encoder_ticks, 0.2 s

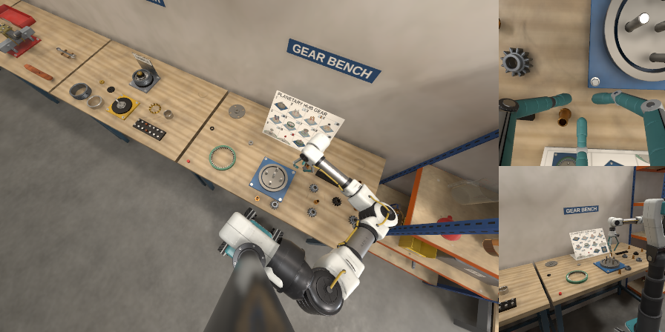R joints 71 21 -87 103 72 -90 11, 523 20 91, 0 0 -100, 34 94 -1, 34, tips 0 -23 200, 20 12 199, -20 12 200. Torso joints 474. Base. Camera 23 29 1123, 29 22 -93, 60 -80 0
2857,2292,1055,3221,2865,1022,2176,34,0,-23,200,20,12,199,-20,12,200,474,0,0,2048

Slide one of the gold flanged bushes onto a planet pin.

2858,2285,1049,3112,2862,1061,2081,33,0,-23,200,21,11,199,-20,12,200,474,0,0,2048
